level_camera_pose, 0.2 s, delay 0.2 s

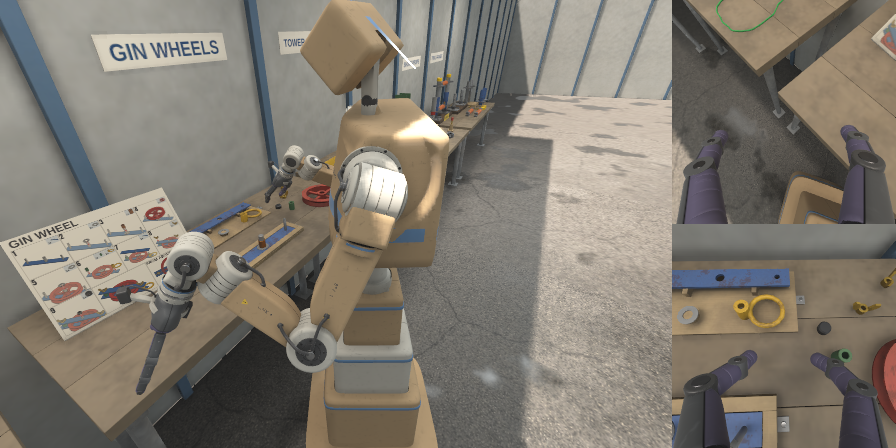R -281 569 1208, -47 82 32, 58 1 82, 62, tips 0 -39 146, 0 39 147. L -384 514 403, -51 84 -17, -32 0 95, 126, tips 0 75 146, 0 -74 147. Base. Camera 678, -2 51 86, 100 4 0
R430642552453582532558501582062t500500500i500500500 L404628351449584483468500595126t500500500i500500500 B500500500

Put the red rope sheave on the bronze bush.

R439642574463583541574500567062
